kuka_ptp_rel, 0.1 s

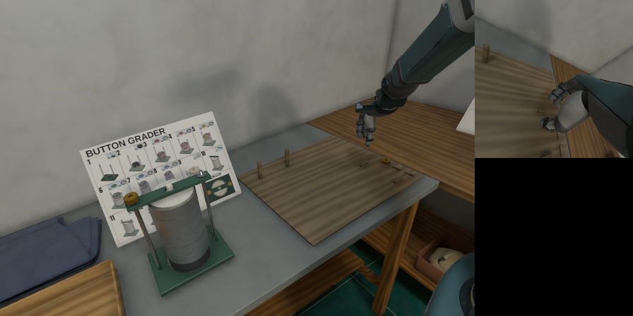R joints 50 22 109 12 3, 435 -424 159, 2 2 -100, 61 -79 -1, 39, tips 14 20 124, 24 74 126, 7 74 126. Torso joints 592. Base. Camera 177 376 586, 63 -58 -51, -72 -68 -11

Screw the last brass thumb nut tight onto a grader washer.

PTP_REL {A1 1.67, A2 2.64, A3 -2.44, A4 -0.13, A5 -0.62}
GRIP(38.9)
